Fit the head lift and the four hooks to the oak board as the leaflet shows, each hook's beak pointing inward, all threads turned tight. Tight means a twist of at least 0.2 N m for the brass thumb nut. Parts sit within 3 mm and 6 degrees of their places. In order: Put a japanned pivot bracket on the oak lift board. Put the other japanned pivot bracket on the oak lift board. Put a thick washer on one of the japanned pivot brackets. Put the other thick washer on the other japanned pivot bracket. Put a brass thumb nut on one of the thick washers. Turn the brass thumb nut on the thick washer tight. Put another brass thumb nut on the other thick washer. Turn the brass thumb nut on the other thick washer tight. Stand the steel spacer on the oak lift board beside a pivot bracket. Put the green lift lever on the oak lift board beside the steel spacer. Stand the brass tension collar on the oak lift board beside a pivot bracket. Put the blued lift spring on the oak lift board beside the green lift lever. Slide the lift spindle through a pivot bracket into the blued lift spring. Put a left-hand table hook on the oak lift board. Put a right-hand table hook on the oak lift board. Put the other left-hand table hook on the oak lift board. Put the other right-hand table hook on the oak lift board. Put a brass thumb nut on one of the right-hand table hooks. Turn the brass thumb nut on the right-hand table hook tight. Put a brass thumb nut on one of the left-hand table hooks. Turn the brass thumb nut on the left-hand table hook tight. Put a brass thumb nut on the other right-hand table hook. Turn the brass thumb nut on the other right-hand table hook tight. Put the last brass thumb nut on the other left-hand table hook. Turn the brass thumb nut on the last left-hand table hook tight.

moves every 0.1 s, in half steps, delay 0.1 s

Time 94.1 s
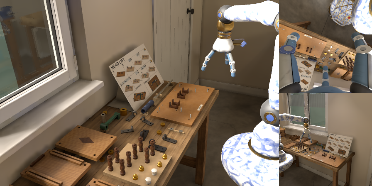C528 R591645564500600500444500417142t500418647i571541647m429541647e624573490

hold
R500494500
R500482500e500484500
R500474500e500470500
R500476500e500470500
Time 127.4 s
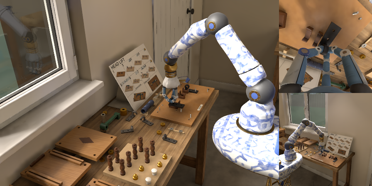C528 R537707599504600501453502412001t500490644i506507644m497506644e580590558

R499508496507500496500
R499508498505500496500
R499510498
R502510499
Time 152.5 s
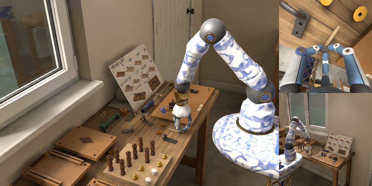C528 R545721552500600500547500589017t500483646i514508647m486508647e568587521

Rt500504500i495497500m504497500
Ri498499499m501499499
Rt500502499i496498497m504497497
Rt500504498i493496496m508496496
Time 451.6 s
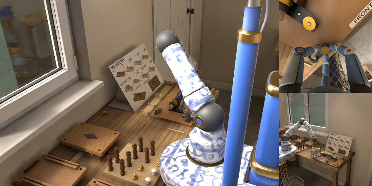C528 R561716579500600500597500474024t500480646i517510646m483511646e526598530

R500500500502384499500
R500500500500384500500
R500498500500384500500
R500498500500384500500
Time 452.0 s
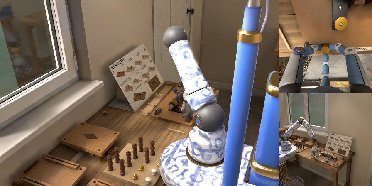C528 R560716579500600500581500559025t500479646i517510645m482511646e534594530

R499500498499384498500t500499500i501501501m499500501
R500502500500384500500
R500504500500384500500i501501501
R502502499500384500500t500501501i499500501m501498500
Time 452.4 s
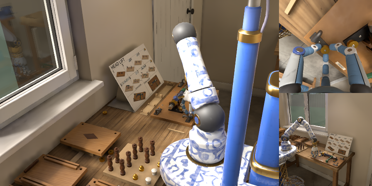C528 R560717579500600500505500600027t500478646i518510646m482511646e543591530

R500502497500384500500t500504501i497498501m504497500
R502500499500400500500
R500500500500484500500t500502499i498498499m502499499
R498500501500572500500t500505497i493496496m507496496
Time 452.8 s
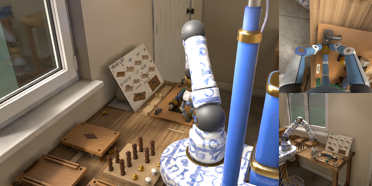C528 R560717579500600500428500570023t500481647i517510647m483509647e552589530

R498500501500610500500t500509495i487493493m512493493
R500498500500618500500t500510495i485494492m514491492
R500498500500618500500
R500498500500616500500i486495493m513491493
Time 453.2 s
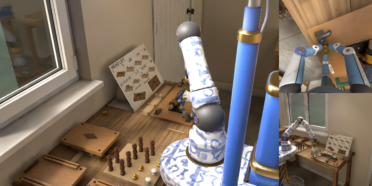C528 R560717579500600500490500599020t500482646i516508646m485509646e545591530

R500498500500616500500e456514500
R500498500500616500500
R500498500501616502500
R502498499501616502500
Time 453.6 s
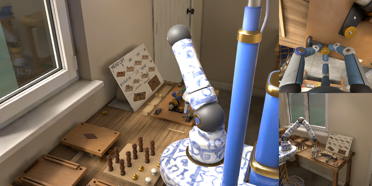C528 R560717579501600500571500570020t500482645i516508646m484509646e536594530

R502498499500616500500
R500498500500616500500t500507497i489497495m510493495
R500498497500616500500t500502499i496499498m503498498e456526500
R500498497498608501500t500499500i501500500m499500500
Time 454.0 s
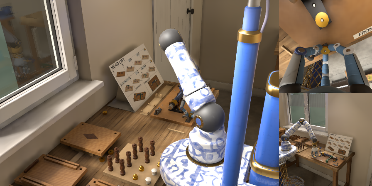C528 R561717579500600500599500489020t500482645i516508646m484509646e528598531

R499498498500566500500t500499500i501501500m499501500
R500500500500522500500t500498500i501501500m498501500
hold
R500500500
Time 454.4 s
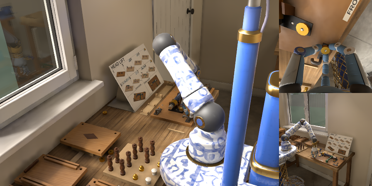C528 R561717579500600500581500441024t500480646i518509646m483511646e522601531

R500498500500492500500
R500496500500450500500t500501500
R500494500502406499500
R500496500502388499500i500501500
